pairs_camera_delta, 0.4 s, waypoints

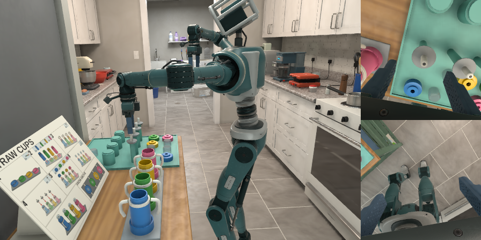R 84 -320 1500, 4 95 30, 39 -29 87, 110. L -213 34 1077, 4 95 30, -10 -29 95, 72. Base. Camera 522, -3 -95 -30

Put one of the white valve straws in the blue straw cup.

R: position x=+0 y=+0 z=+0 | L: position x=-4 y=+0 z=+5 rotation rx=+0.1 ry=+0.0 rz=-0.1 | base forward=+0 left=+0 turn_left=+0.0
